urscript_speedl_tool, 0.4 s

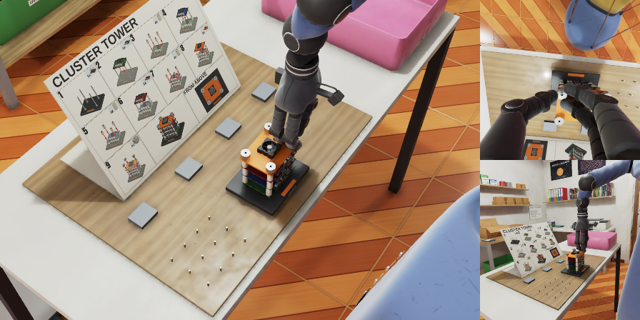R 110 950 824, 0 100 1, -55 1 -84, 6, tips 0 -15 177, 15 15 179, -15 11 177. Camera 1088, 0 78 62, 100 0 0

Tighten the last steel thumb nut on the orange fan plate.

speedl(in_tool([0.006, 0.001, 0.001, 0.00, 0.03, 1.64]), a=5)
rq_move(255)
set_thumb([0.000, 0.003, -0.003])
set_index([0.000, -0.003, 0.000])
set_middle([0.000, 0.000, 0.000])
